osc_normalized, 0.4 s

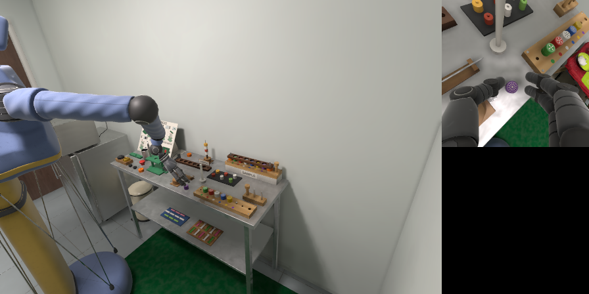R 711 -389 914, 39 -41 -82, -45 -87 22, 39, tips 0 -32 177, 15 29 178, -15 30 178. Base. Camera 197 -1514 1702, 53 73 -43, 79 -61 -8

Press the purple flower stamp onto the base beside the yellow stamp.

[0.002, 0.003, -0.166, 0.000, 0.000, 0.014, 0.67, 0.000, 0.041, -0.005, 0.000, -0.029, 0.003, 0.000, -0.036, 0.001, 0.000, 0.000, 0.000]
